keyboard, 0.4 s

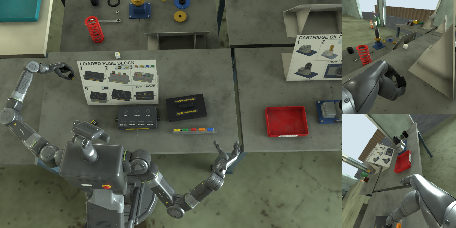R 251 1596 416, -13 24 96, 95 30 6, 96, tips 15 -12 123, 21 106 124, 4 106 125, -13 107 122, -28 104 102. L -630 1727 869, 56 74 -36, -54 0 -84, 11, tips 15 -29 124, 15 -66 125, 6 -45 62, -10 -42 56, -22 -41 51. Base. Camera 1783, -2 94 34, 100 2 0

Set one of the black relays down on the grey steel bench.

L> a28 f18 s45 e10 x11
